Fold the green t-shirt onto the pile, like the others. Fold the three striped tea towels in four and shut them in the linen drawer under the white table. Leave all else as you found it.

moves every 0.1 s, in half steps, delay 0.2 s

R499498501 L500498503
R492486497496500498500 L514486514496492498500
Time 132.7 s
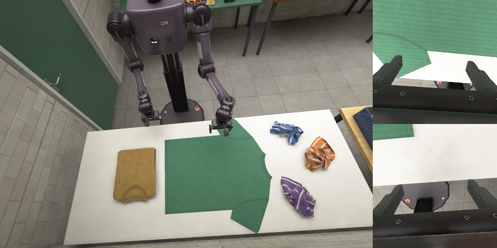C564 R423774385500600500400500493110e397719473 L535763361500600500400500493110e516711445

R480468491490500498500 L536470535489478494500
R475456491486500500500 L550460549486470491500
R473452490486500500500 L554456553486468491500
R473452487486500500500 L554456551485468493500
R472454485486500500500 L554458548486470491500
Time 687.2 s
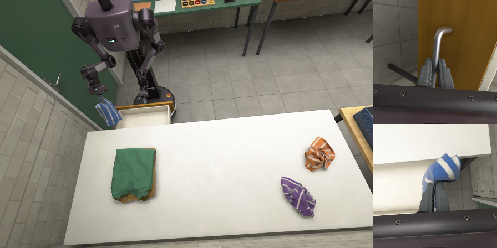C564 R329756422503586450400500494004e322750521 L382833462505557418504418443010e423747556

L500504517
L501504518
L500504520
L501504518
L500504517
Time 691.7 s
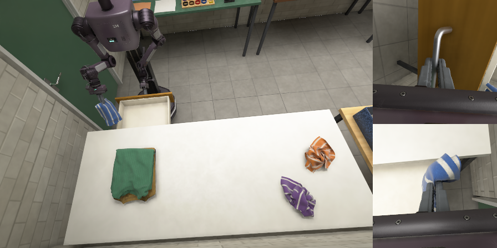C564 R329756422503586450400500494004e322750520 L380833486505557418504418443010e425742567

L503504506503502500500
hold
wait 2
L501500501504500499500
L504502502517500500500
L507500504530500502500
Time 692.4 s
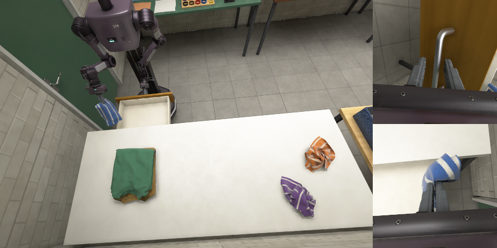C564 R329756422503586450400500494004e322750520 L380834487505558418503418442032e425742567

L510490513530500502500
L509478521527500502500
L512474524527500502500
L512472524527502502500
L527462516518504502500e544482514
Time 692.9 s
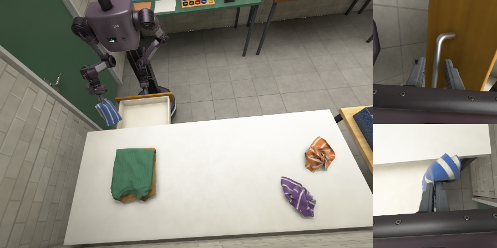C564 R329756421503586450400500494004e322750520 L382832488504573432504432427032e431739571

L545450509511506500500e562474513
L555446508507508499500e568468513
L555446505506508500503e568464510
L554446507506506500500e568460507
L552448505507508499500
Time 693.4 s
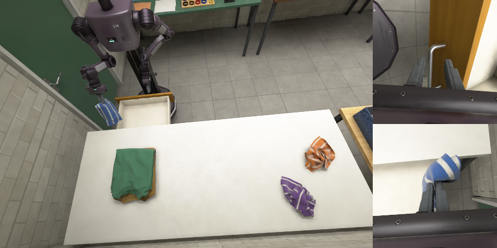C564 R329756421503586450400500494004e322751520 L390821493501585447502447415032e445733575

L542460498507516493500
L534474487505524487500
L531480484503526486500
L530480485503526486500
L530480485505528485500
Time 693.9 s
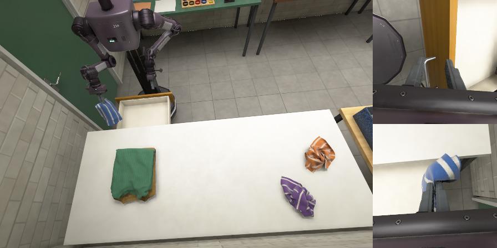C564 R329756422503586450400500494004e322750520 L405808492498588453487453413035e462723574

L530480485505528485503
L531480484503528486500
L530482485503526486500
L517490492503514492500
L503496500500504497500
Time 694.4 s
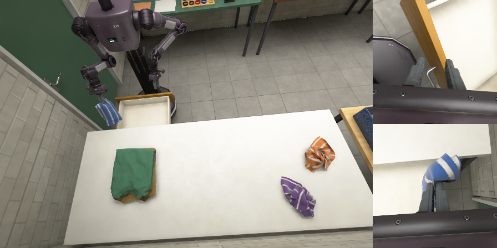C564 R329756422503586450400500494004e322750520 L413803488498590456461459418035e474718567

hold
hold
hold
hold
hold
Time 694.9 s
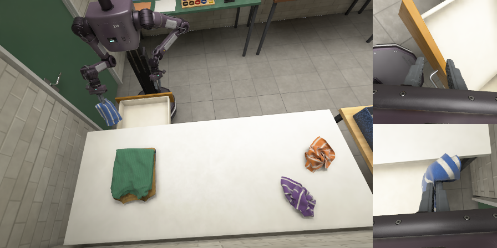C564 R329756422503586450400500494004e322750521 L416801487499590457451462421038e476716565

hold
L497500500
hold
L497500503
hold
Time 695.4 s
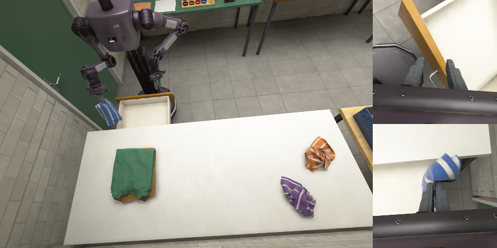C564 R330756422503586450400500494004e322750520 L416801486499590457451462421038e476716565

hold
L511490495503512494500
L527482488505524487500
L533480485505528485500e539466468
L531480484503528486500e535466470
L530480482503528486500e529470475
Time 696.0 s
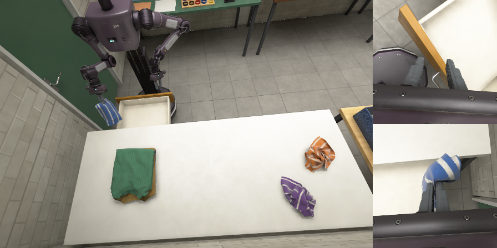C564 R329756422503586450400500494004e322750521 L419799485500591459442466426038e479713563

L529480486505528485503e523474478
L531480487505526485500e519476479
L529480486505526487500e516478479
L521482491503530489500e519474476
L517486495500534492500
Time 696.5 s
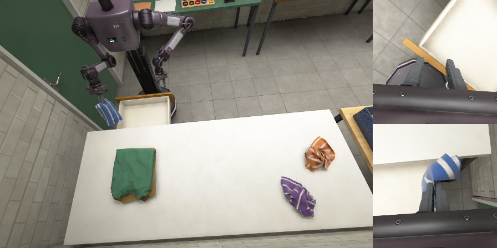C564 R330756422503586450400500494004e322750521 L428794480502592462420479443039e487704555

L514488495500536494500
L514488495500534494503
L514488495499534493500
L514488495499536493500e514450462
L511488495500536494500e504476499
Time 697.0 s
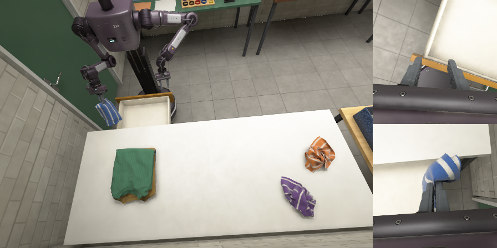C564 R330756422503586450400500494004e322750521 L434790477498593463405486471044e494693546

L513488496500534494500e494500528
L516486496499534493500e491510542
L516486496499534493504e488516539
L514488495499534493500e488518531
L514488495499536493505e488516522
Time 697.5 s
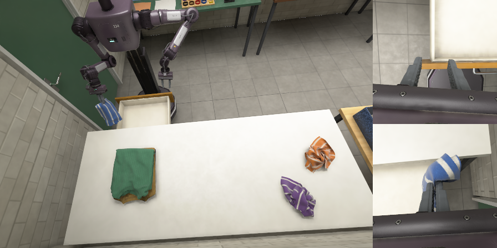C564 R330756422503586450400500494004e322750521 L438787475491593464400492505044e495687548

L514488495500536492500e493516515
L514488495500534492506e493518510
L513488496500534494500e494516508
L511488497500532494500e496514504
L507492499499520496500e499506499
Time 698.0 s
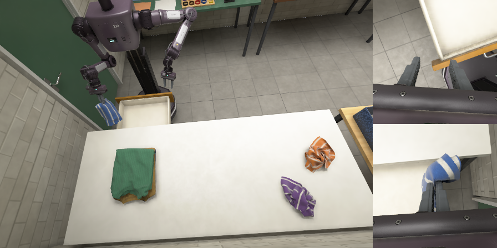C564 R330756421503586450400500494004e322750521 L442784473486594468408499539050e492692555

Le502498496
hold
L499498501
hold
R501500501502506496500
